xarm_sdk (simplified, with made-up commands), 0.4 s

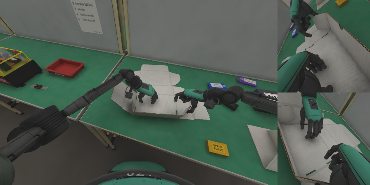R 413 -227 54, -6 20 -98, 84 54 6, 44, tips 14 6 119, 15 86 120, 7 44 74, -10 40 66, -21 39 60. L 466 -48 17, 1 0 -100, 4 100 0, 45, tips 16 -18 124, 21 -77 125, 4 -80 125, -12 -80 121, -28 -82 109. Base. Head 0 46. Camera 113 0 530, 64 0 -77, 0 -100 0
right.set_servo_cartesian([413.3, -226.9, 54.2, 176.6, -11.8, 123.6])
right.set_gripper_position(390)
right.move_thumb(14.4, 6.0, 118.8)
right.move_index(15.1, 86.4, 120.3)
right.move_middle(6.5, 43.6, 74.4)
right.move_ring(-9.8, 40.4, 66.2)
right.move_little(-21.2, 39.4, 59.8)
left.set_servo_cartesian([466.1, -47.9, 16.9, -179.7, 0.7, 177.9])
left.set_gripper_position(402)
left.move_thumb(15.5, -18.0, 123.6)
left.move_index(21.2, -77.1, 124.8)
left.move_middle(4.0, -79.6, 124.9)
left.move_ring(-12.2, -80.1, 121.5)
left.move_little(-27.8, -82.1, 108.9)
base.move(0.0, 0.0, 0.0)
head.move(0.1, 45.8)

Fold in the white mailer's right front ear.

right.set_servo_cartesian([421.3, -194.3, 56.2, 176.0, -15.3, 140.4])
right.set_gripper_position(374)
right.move_thumb(15.7, 7.9, 118.9)
right.move_index(15.5, 86.5, 120.3)
right.move_middle(6.6, 43.6, 74.5)
right.move_ring(-9.8, 40.5, 66.3)
right.move_little(-21.0, 39.4, 59.9)
left.set_servo_cartesian([465.6, -41.3, -6.2, -180.8, 0.2, 178.0])
left.set_gripper_position(535)
left.move_thumb(14.6, -7.4, 124.6)
left.move_index(20.7, -84.6, 125.8)
left.move_middle(3.2, -79.5, 125.1)
left.move_ring(-12.1, -80.3, 121.5)
left.move_little(-27.8, -81.4, 109.0)
